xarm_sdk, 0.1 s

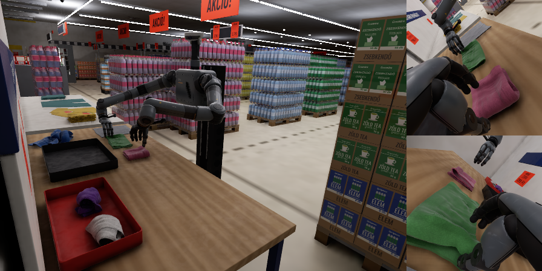R 575 -260 33, 4 37 -93, 10 92 37, 59, tips 17 9 124, 27 85 125, 6 85 125, -16 85 121. L 537 212 119, -1 -17 -99, 0 99 -17, 55, tips 17 -11 123, 27 -82 125, 6 -83 125, -16 -83 121. Base. Camera 1008 1384 537, -58 -76 -29, -80 60 4
right.set_servo_cartesian([574.6, -259.8, 33.5, 158.1, -0.2, 173.7])
right.set_gripper_position(522)
right.move_thumb(17.3, 9.5, 123.7)
right.move_index(27.0, 84.8, 124.9)
right.move_middle(5.6, 85.1, 124.7)
right.move_ring(-16.0, 85.1, 121.1)
left.set_servo_cartesian([536.7, 211.7, 118.6, -170.2, -0.5, 179.7])
left.set_gripper_position(483)
left.move_thumb(16.7, -11.2, 123.5)
left.move_index(26.8, -82.0, 124.6)
left.move_middle(5.6, -82.7, 124.6)
left.move_ring(-15.8, -82.5, 120.8)
base.move(0.0, 0.0, 0.0)

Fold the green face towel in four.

right.set_servo_cartesian([577.9, -260.2, 33.3, 158.1, -0.2, 173.7])
right.set_gripper_position(528)
right.move_thumb(17.1, 8.3, 123.6)
right.move_index(27.3, 84.0, 124.9)
right.move_middle(5.6, 85.2, 124.8)
right.move_ring(-16.5, 85.3, 121.1)
left.set_servo_cartesian([536.8, 211.7, 118.5, -170.2, -0.5, 179.7])
left.move_thumb(16.8, -11.0, 123.5)
left.move_index(26.6, -81.4, 124.6)
left.move_middle(5.6, -82.9, 124.7)
left.move_ring(-15.7, -82.8, 120.8)
